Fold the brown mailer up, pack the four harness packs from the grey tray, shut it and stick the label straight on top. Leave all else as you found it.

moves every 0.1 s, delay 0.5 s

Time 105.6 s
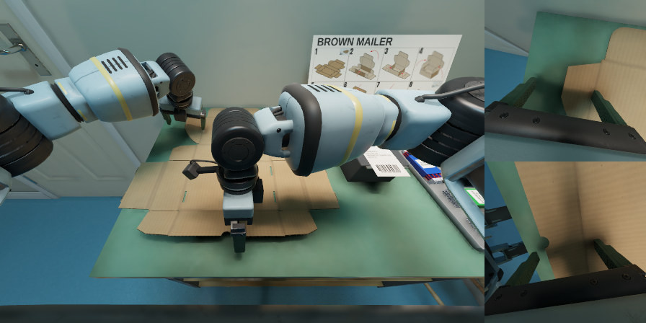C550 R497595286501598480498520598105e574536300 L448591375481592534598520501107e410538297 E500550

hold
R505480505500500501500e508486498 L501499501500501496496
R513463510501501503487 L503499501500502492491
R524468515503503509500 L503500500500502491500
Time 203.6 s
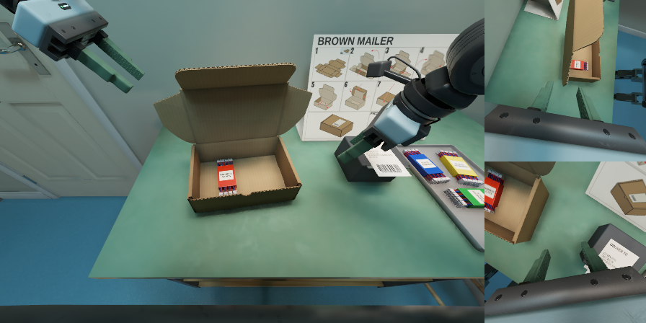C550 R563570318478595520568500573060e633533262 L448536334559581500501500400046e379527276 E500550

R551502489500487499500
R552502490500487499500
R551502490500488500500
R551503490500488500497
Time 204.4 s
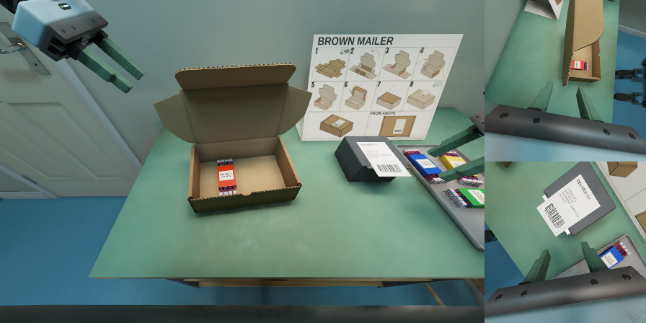C550 R609572309472595510534500594060e645538233 L448536334559581500501500400046e379527276 E500550

R546514494500490500500
R540522496500493499500
R523517499
R508506500500499499500
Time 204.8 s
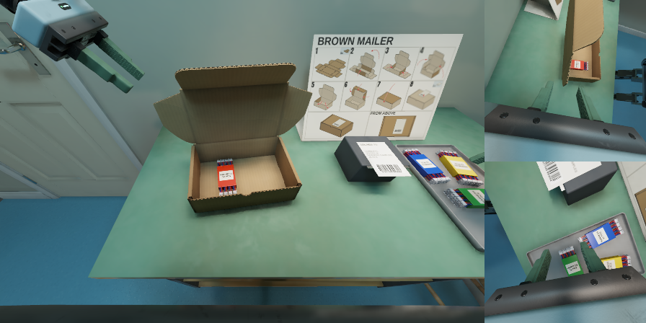C550 R632573304471595505516500599057e646539226 L448536334559581500501500400046e379527276 E500550

hold
hold
hold
hold
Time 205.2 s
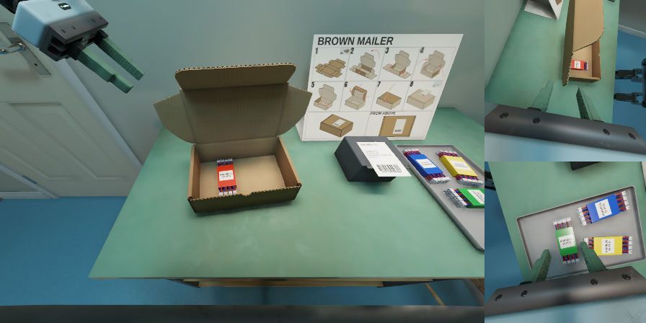C550 R651579301470595501502500600057e645539228 L448536334559581500501500400046e379527276 E500550

R496516500
R492530500
R492530500
R493523500
R493520500
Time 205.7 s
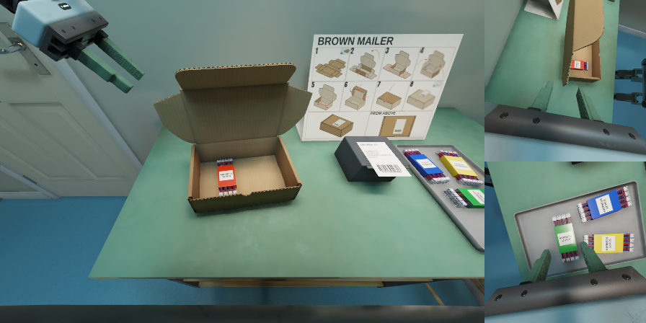C550 R651579301470595501502500600057e646539228 L448536334559581500501500400046e379527276 E500550

R495518500
R497511500
hold
R500500500500501500484
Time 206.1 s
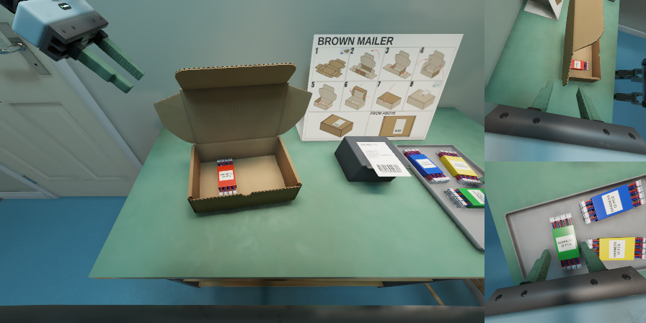C550 R649589301470596500502500600057e646540226 L448536334559581500501500400046e379527276 E500550

hold
hold
hold
hold
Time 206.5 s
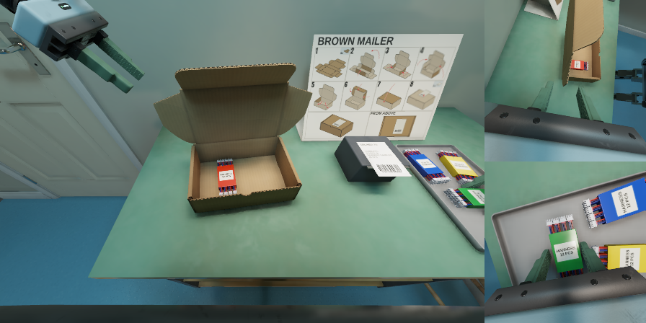C550 R646596301470596500502500600058e646541225 L448536334559581500501500400046e379527276 E500550

R500500500500500500493
R500500500500500500504
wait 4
R499478500
R497457501500502500500
R485454506500506500500
R471464512500510500500
R461477517500513500500
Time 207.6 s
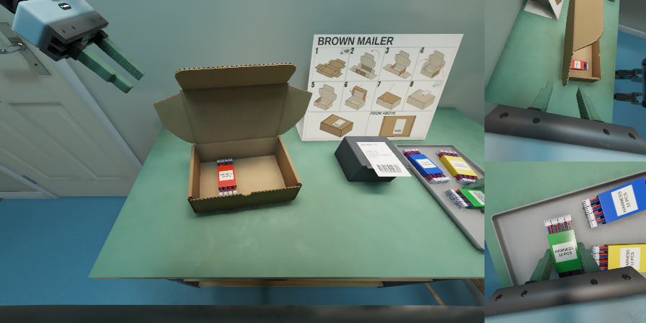C550 R646596301470596501503500600046e646541225 L448536334559581500501500400046e379527276 E500550

R455487519499515501500
R453492520499516501500
R452493520500516501500
R452494520500516500500e497499520
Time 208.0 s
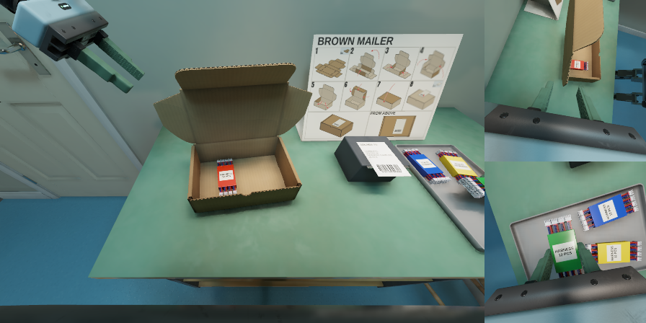C550 R644582302471596502507500600046e646540226 L448536334559581500501500400046e379527276 E500550

R452494520500516500500e495498523
R452493520500516501500e493499526
R452494520500516501500e491500529
R452495518500516500500e489499531
